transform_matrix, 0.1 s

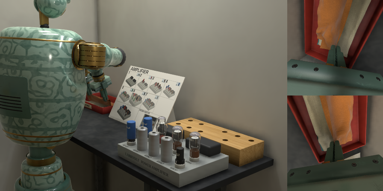R 586 34 69, 29 -12 -95, 87 -39 31, 2. L 661 195 69, 28 -14 -95, -87 39 -32, 2. Base. Camera -1261 -1157 624, 86 44 -24, 46 -89 0
right matrix: 0.408 0.867 0.286 0.586 0.913 -0.390 -0.121 0.034 0.007 0.310 -0.951 0.069; gripper: 0.002
left matrix: -0.411 -0.866 0.284 0.661 -0.912 0.386 -0.141 0.195 0.013 -0.317 -0.948 0.069; gripper: 0.002
base: 0.000 0.000 0.000

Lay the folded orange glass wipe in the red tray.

right matrix: 0.408 0.874 0.263 0.575 0.913 -0.392 -0.114 0.038 0.003 0.286 -0.958 0.055; gripper: 0.004
left matrix: -0.402 -0.878 0.259 0.650 -0.915 0.383 -0.125 0.201 0.010 -0.287 -0.958 0.057; gripper: 0.003
